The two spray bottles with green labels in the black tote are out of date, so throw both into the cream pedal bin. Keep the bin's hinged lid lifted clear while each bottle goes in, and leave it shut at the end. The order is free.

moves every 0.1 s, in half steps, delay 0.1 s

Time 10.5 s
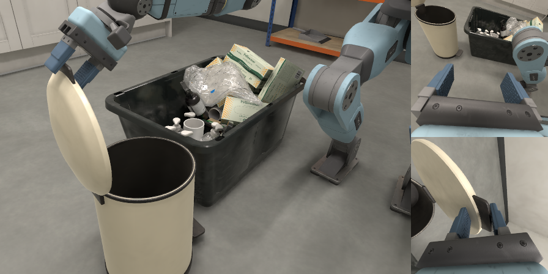C532 R441554378442566452449425459041e527528480 L611576392426540554558497582094e743558389

hold
R501500502
R505496504
R510490507
R519480515502500499500
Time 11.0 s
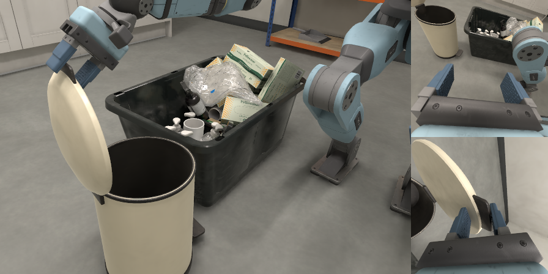C532 R442554378442566453449425458041e527528481 L611576392426540554558497582094e743558389

R528474524
R538472534501502494500
R548476544499506488500e502524552
R554486557499508483500e505528559
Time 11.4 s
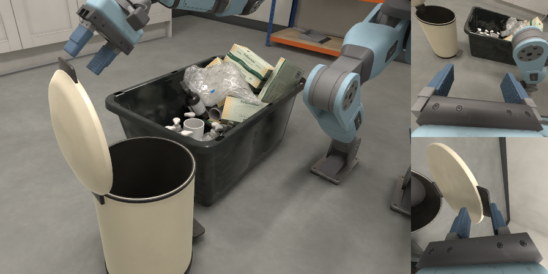C532 R450547386444569454445427460041e528534491 L611576392426540554558497582094e743558389

R559498568500510480500e513536563
R563514575500512480500e521540570
R562526578499512483500e526540573
R560536582499512486500e529540578
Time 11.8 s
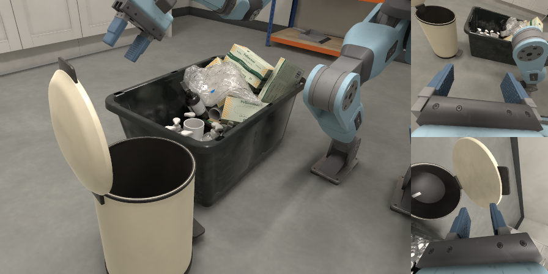C532 R462549400450575457433435464041e531540502 L611576392426540554558497582094e743558389

R557542582499512486500e533538580
R555544582499512488500e538534579
R556546580500510490500e542530581
R555548582500510493500e545526582
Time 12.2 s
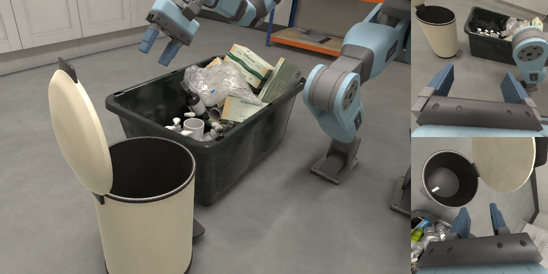C532 R475557418453579461425441471041e538548520 L611576392426540554558497582094e743558389

R553550580500510493500e547524582
R553552580500510493500e550520582
R552552581499510496503e555514582
R552550581499510496500e556510580
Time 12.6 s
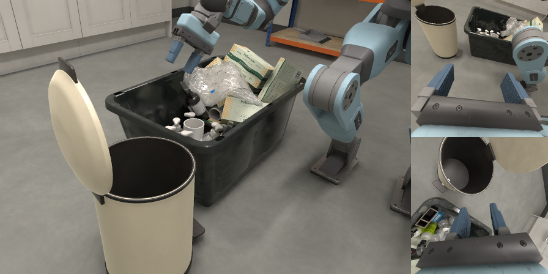C532 R488568436454581463420445477041e549554538 L611576392426540554558497582094e743558389

R551552580499510496500e558506579
R551552580500510497500e561502577
R551550580502510496500e565498571
R552552578502510496500e566494570
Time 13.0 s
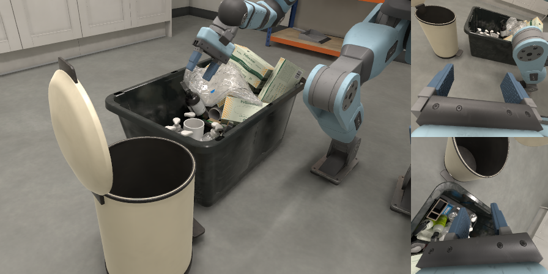C532 R499579454454582467417447484044e562555556 L611576392426540554558497582094e743558389

R551552580500510497500e568492566
R552552578500512497500e571488564
R549552578500512497500e572486558
R549552578502512496500e574482554
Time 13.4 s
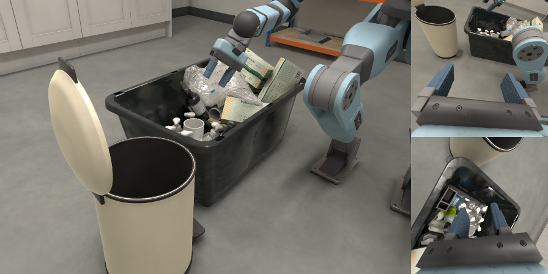C532 R511591471453583471415449491044e578553571 L611576392426540554558497582094e743558389

R549554578502512496500e581484547
R551556577499512496500e605494528
R551558577498512494500e605492523
R547558575498512491500e582480525
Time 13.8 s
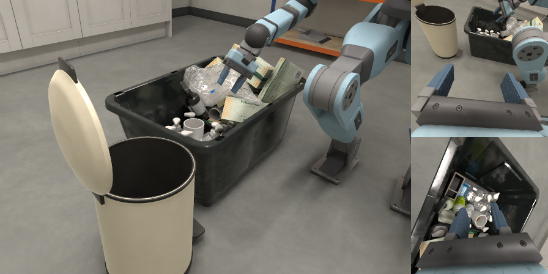C532 R524604490454585475412452500044e603549582 L611576392426540554558497582094e743558389

R546562573497514490500e562476525
R544568567495514486500e553480520
R538570559492514483500e557494499
R527566545491514482500e540500492
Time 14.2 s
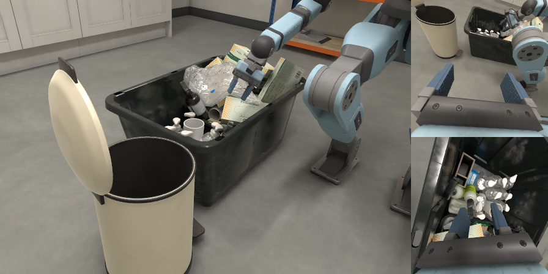C532 R532617504459588476409460509044e613545586 L611576392426540554558497582094e743558389

R520558533491512482500e510498500
R512542519493508485500e492498503
R504526509496506491500e491500502
R501512502
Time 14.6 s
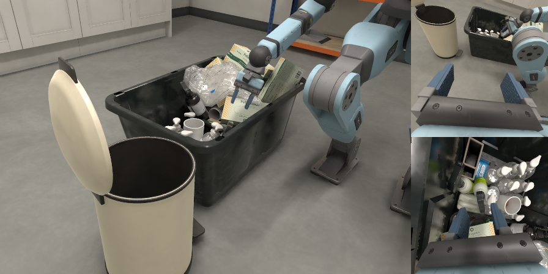C532 R536629510468591473406473520044e617545586 L611576392426540554558497581094e743558389

hold
hold
R497510500503500498495
R493522500506502498492
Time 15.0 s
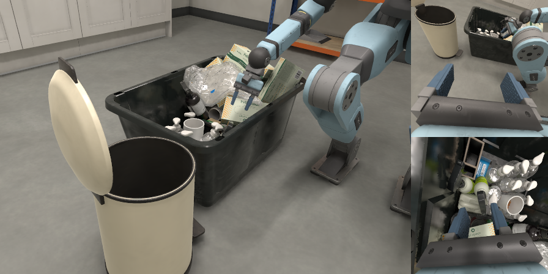C532 R536630510469591473406473520044e617545585 L611576392426540554558497582094e743558389

R490538500510504497500
R487554500515506496500
R483562498515506496500e480534455
R482562499514506495500e476530458
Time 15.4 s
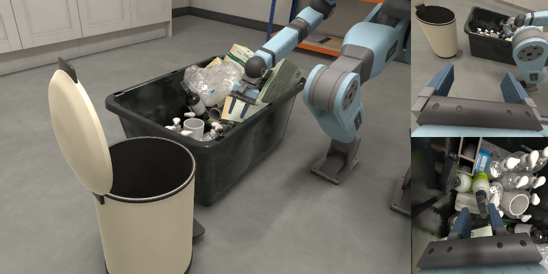C532 R534640510470594483406474521036e615551579 L611576392426540554558497582094e743558389

R483556498510504497500e478526461
R486548495504502499500e481520469
R489538496e485514477
R492530496e488512481
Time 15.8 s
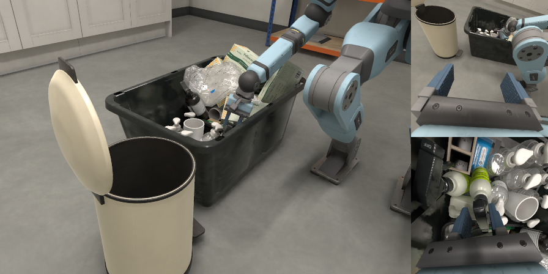C532 R530652509472595489406475522036e609557569 L611576392426540554558497582094e743558389

R493522498e490508487
R496514498e494506492
Re498502497
R500500500
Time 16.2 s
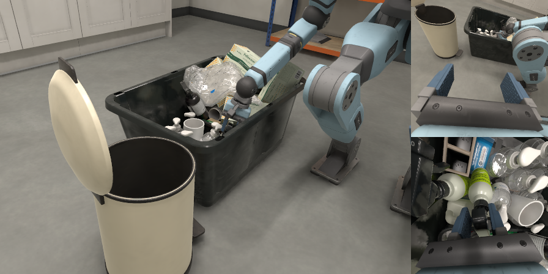C532 R529656509472595489406475522036e608558568 L611576392426540554558497582094e743558389

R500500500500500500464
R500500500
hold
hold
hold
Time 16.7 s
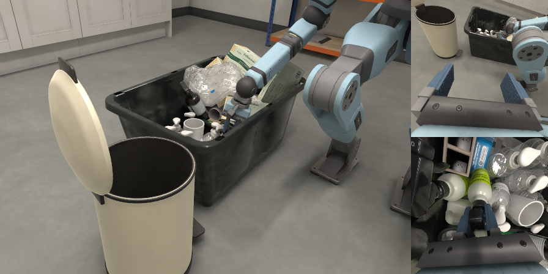C532 R529656509472595489406474522022e608558567 L611576392426540554558497582094e743558389

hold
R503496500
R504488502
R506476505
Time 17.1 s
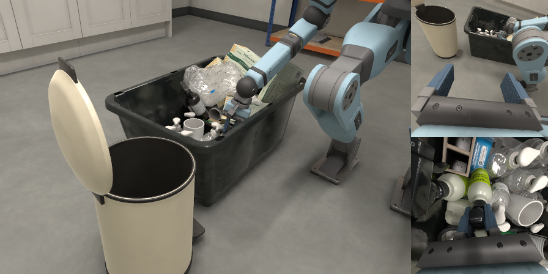C532 R529655509471595489406474522022e608558567 L611576392426540554558497582094e743558389

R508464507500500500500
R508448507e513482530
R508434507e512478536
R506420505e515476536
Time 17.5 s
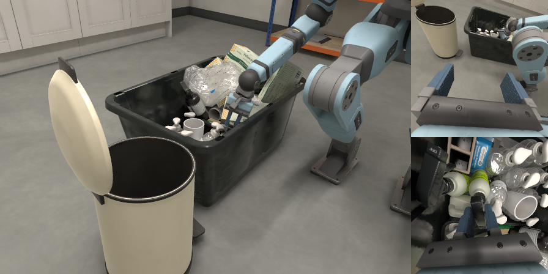C532 R531646510472595489406474522023e612554574 L611576392426540554558497582094e743558389

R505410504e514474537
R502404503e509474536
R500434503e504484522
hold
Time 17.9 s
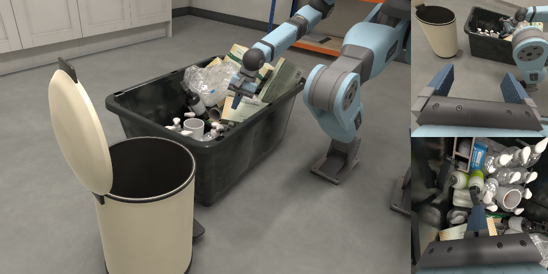C532 R532628511472595489406474522000e614550580 L611576392426540554558497582094e743558389

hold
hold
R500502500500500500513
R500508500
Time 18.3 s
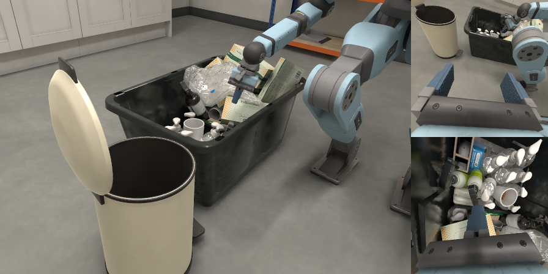C532 R532625511472595489406475522000e614549581 L611576392426540554558497582094e743558389

R502518499498500501526
R500532497
R500544497496500501510
R500556497496500501500e495512484
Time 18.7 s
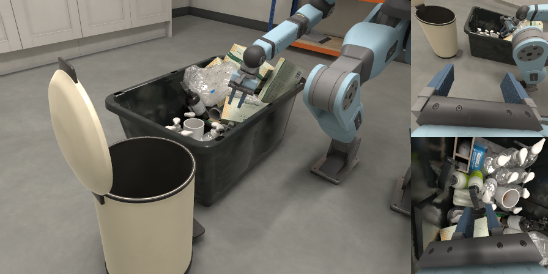C532 R532629511471595489406474522026e615550579 L611576392426540554558497582094e743558389

R499564496497500502500e493514480
R498562494497500502500e492516476
R498558494496500501500e490516477
R492552493e486516475
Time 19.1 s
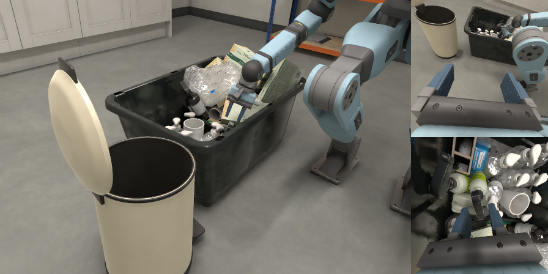C532 R531644510470594485406474523036e612554574 L611576392426540554558497582094e743558389

R491546494e485516477
R491538494e484514479
R491532494e485512481
R492522496e489508486
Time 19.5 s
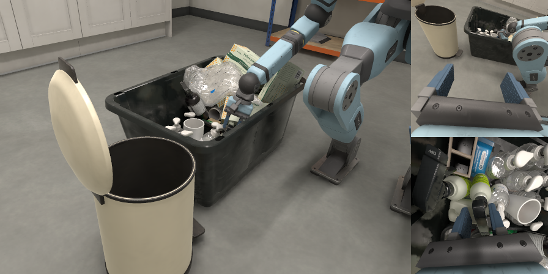C532 R530653509470594484406474523036e610557570 L611576392426540554558497582094e743558389

R496514498e494504492
hold
hold
R500500500500500500464
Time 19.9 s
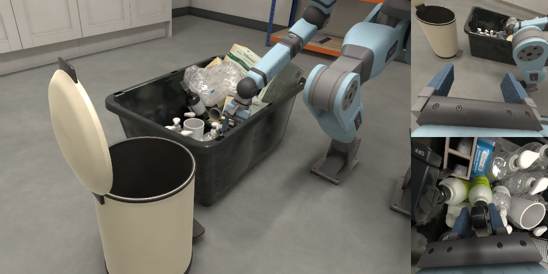C532 R529657508470594484406474523036e608558568 L611576392426540554558497582094e743558389

hold
hold
hold
hold
hold
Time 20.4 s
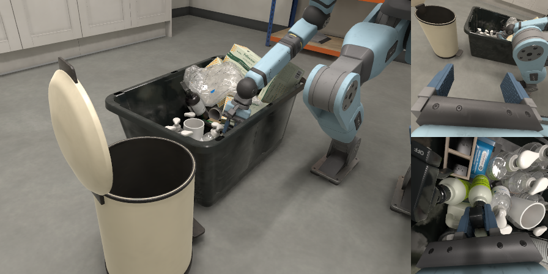C532 R529657508470594484406474523022e608558568 L611576392426540554558497582094e743558389

hold
hold
R501494502
R504488502
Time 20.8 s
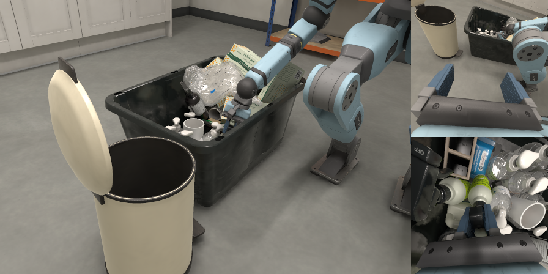C532 R529657508470594484406474523021e608558568 L611576392426540554558497582094e743558389

R505476504
R507464502
R507444502e516482528
R506428505e518476537
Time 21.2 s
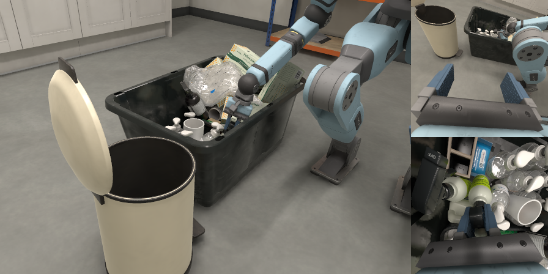C532 R530650509470594485406474523021e611556572 L611576392426540554558497582094e743558389

R505412504e518474539
R504402502e518472539
R502394503e514472537
R501392502e509472536
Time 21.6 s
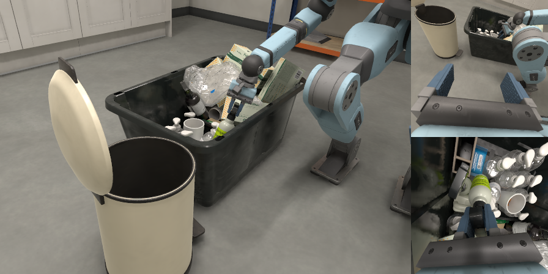C532 R531633509471594485406475523021e614551578 L611576392426540554558497582094e743558389

R500396497501496504500e501476532
R497404492502492506500e493478528
R491414484504486509500e479484521
R485420474508480511500e465490517
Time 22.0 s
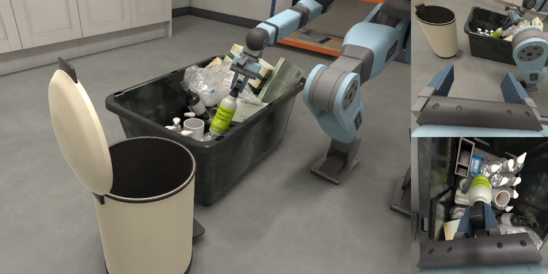C532 R531608509469594485406472519021e613545587 L611576392426540554558497582094e743558389

R478428459510474513500e448498507
R469434446509470516500e433504498
R464438437511468517500e420508488
R463438428509468516500e411512480
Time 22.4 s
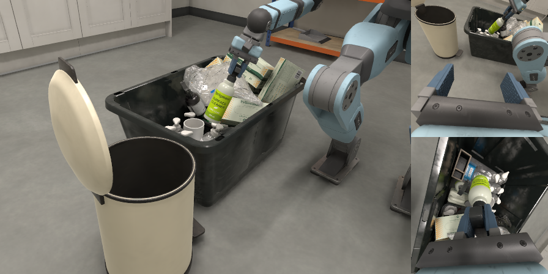C532 R527594501463592486407463500021e603545588 L611576392426540554558497582094e743558389

R458438422508468514500e406514469
R455442418507470512500e403512458
R456446416507470512500e402510451
R457448414507470512500e405508444
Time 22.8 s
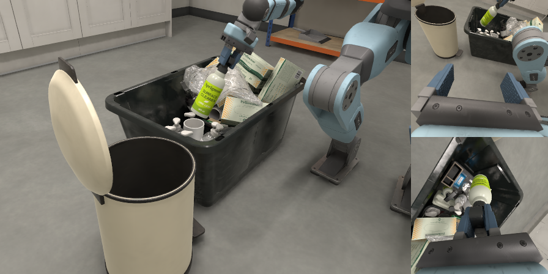C532 R517581484458589483414455475021e582548581 L611576392426540554558497582094e743558389

R456450413506470511500e407504438
R455452411507470510500e411500432
R455456411509470508500e416496426
R455460411510468510500e422494424
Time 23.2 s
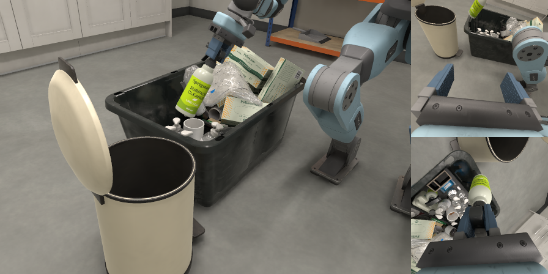C532 R507570464456587479426452453021e560549567 L611576392426540554558497582094e743558389

R456468410510466510500e430492425
R456478410510466510500e437490425
R457490414510468510500e448488429
R461502419510468510500e457488434
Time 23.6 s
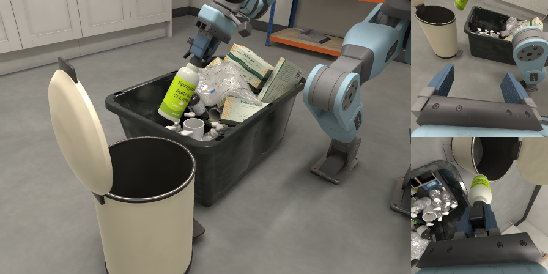C532 R497564444457587476444453432021e544547549 L611576392426540554558497582094e743558389

R465518424510466510500e467490440
R468532429510466510500e475492444
R472548433512466509500e480494445
R474560437513466507500
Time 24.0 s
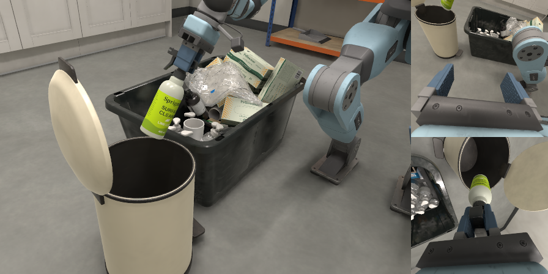C532 R489568427458586473467457416021e535544535 L611576392426540554558497582094e743558389

R477572440513466507500
R479580440514466505500
R483588445514468505500
R486592448514468505500
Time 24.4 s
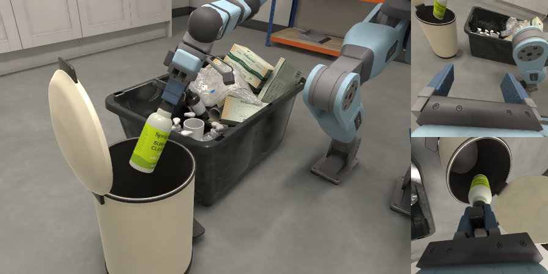C532 R483583413461588472492466406021e533544521 L611576392426540554558497582094e743558389

R488594451514468505500
R492594456512468503500
R496592462512468503500e508494431
R500586467512470503500e509492430
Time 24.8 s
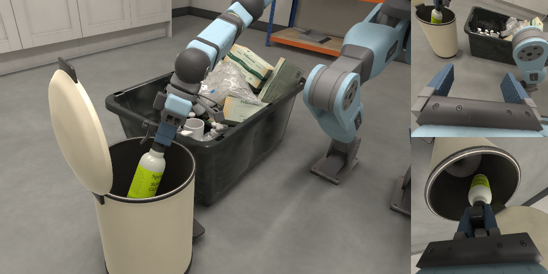C532 R479604403466590472516477404021e534544506 L611576392426540554558497582094e743558389

R505574474511476502500e513496437
R508560481507480500500e516498448
R507542487504486502500e515498463
R504524492501492502500e509498478
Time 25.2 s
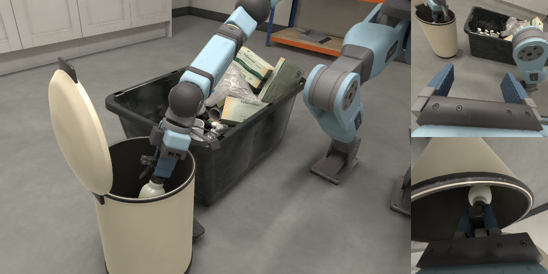C532 R479620397471592474535485408021e536542491 L611576392426540554558497582094e743558389

R503512498
hold
hold
hold
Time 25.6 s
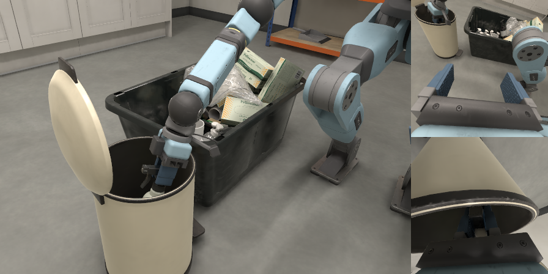C532 R479624395471592474539486409021e537542488 L611576392426540554558497582094e743558389

R500500500501500502524
hold
hold
hold
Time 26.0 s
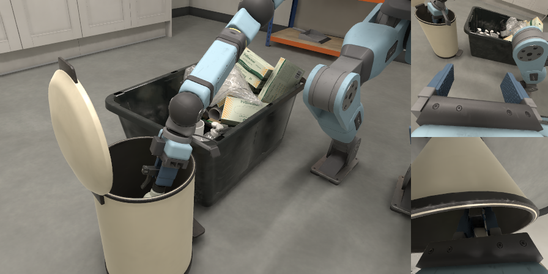C532 R479624395471592474539487409044e537541488 L611576392426540554558497582094e743558389

hold
hold
hold
hold
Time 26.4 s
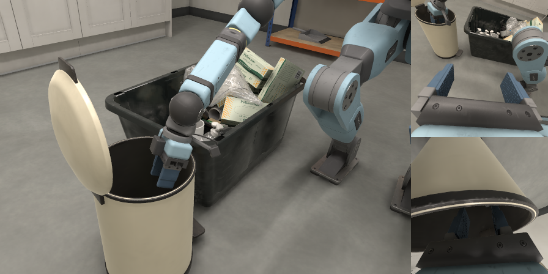C532 R479624395471592474539487409045e537541488 L611576392426540554558497582094e743558389

hold
hold
R502492503
R508480507
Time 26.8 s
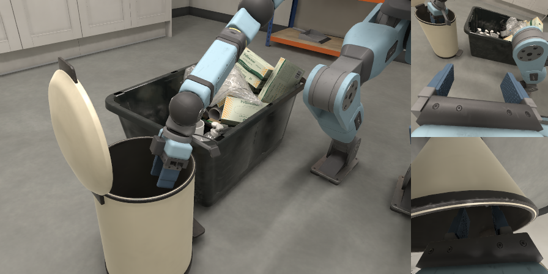C532 R479624395471592474539487409045e537542488 L611576392426540554558497582094e743558389

R513464510
R517450515
R521440524497500500500
R527438535496498498500
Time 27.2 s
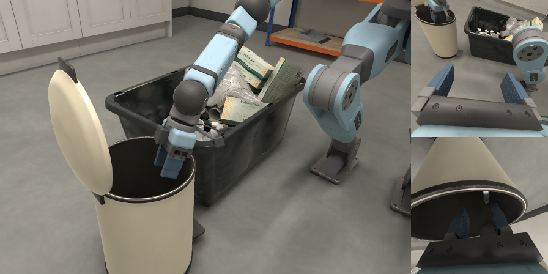C532 R482616398470592474539487409045e535543496 L611576392426540554558497582094e743558389

R530444550
R534456565497496500500e484496595
R535476579500492500500e486492601
R537490588503490500500e490490598
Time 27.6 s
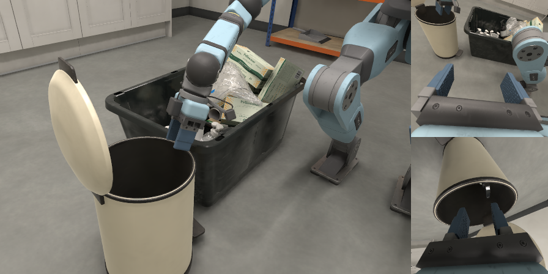C532 R490603411471591471541485410045e531542521 L611576392426540554558497582094e743558389

R537502595508490501500e493486593
R537510598513488500500e494480585
R534516597516486498500
R534520597519486498500
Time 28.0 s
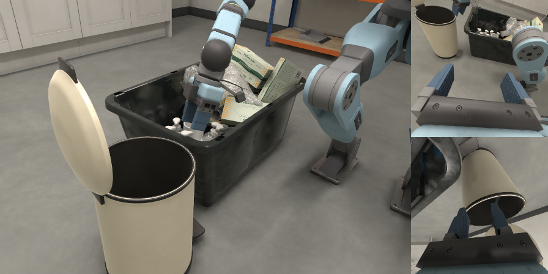C532 R497603429473593475548490413045e530540536 L611576392426540554558497582094e743558389

R534522597520486497500
R534524597524486495500
R534524597524486492500
R536526596523488490500
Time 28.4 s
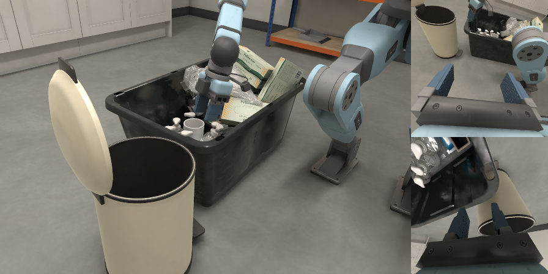C532 R505607450477596486557502418045e529534551 L611576392426540554558497582094e743558389

R536530596523490487500e493466543
R536532596523492485500
R536534593523494480500
R538536589519496475500
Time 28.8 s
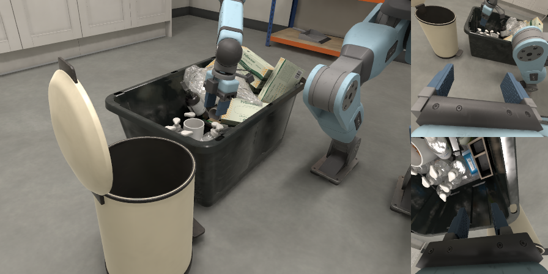C532 R513614472487599502564510424045e529526562 L611576392426540554558497582094e743558389

R536540580518500471500
R535542572517502469500
R530540555513504470500
R523534540509504473500
